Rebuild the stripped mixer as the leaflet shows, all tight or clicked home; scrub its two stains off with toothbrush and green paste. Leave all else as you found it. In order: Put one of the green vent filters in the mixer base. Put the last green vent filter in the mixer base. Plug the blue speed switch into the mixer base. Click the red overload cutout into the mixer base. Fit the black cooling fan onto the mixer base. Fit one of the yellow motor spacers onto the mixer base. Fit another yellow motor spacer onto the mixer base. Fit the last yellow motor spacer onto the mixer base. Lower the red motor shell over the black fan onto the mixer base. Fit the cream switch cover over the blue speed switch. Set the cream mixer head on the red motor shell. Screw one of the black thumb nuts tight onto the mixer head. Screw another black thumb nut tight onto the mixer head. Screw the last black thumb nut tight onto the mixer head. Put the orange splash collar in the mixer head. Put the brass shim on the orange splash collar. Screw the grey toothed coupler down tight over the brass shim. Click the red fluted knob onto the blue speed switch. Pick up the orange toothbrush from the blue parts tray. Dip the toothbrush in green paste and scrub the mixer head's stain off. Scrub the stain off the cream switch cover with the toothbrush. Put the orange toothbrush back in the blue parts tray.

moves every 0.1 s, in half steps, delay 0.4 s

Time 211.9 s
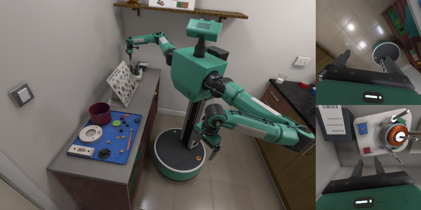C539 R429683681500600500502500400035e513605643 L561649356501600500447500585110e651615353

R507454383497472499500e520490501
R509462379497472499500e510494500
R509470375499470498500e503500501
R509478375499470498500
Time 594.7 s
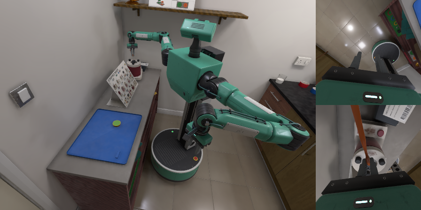C539 R438665669506598481595500531011e521604645 L551649356501600501448500585042e642612351

hold
R503498498
hold
R502498499
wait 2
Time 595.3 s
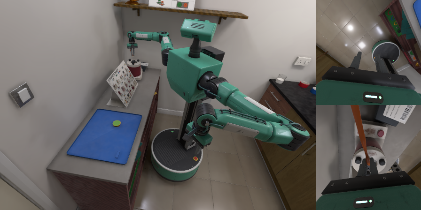C539 R438665669506598482595500531011e521604645 L551649356501600501448500585042e642612351

R502518499
R502538499
R501540497
R500532500
R502522499498498501500
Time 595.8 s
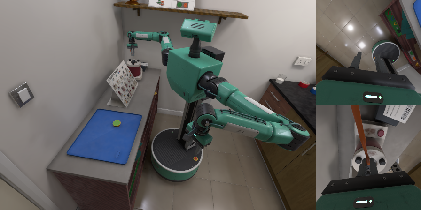C539 R438666669506598482595500531011e522604645 L551649356501600501448500585042e642612351

R502514499
hold
R503502501
hold
